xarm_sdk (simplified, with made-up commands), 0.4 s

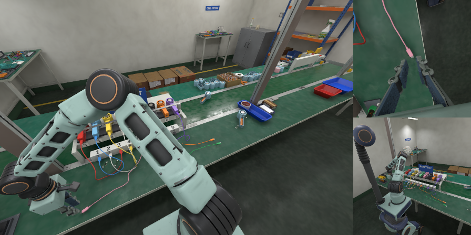R 313 416 83, -1 1 -100, -100 -4 1, 23. Base. Camera -4 99 717, 67 -32 -67, -43 -90 0
arm.set_servo_cartesian([312.8, 415.5, 83.5, 179.6, 0.3, -87.9])
arm.set_gripper_position(139)
base.move(0.0, 0.0, 0.0)

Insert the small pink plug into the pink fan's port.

arm.set_servo_cartesian([315.9, 409.3, 63.7, 179.6, 0.3, -81.4])
base.move(0.2, 0.0, 0.0)
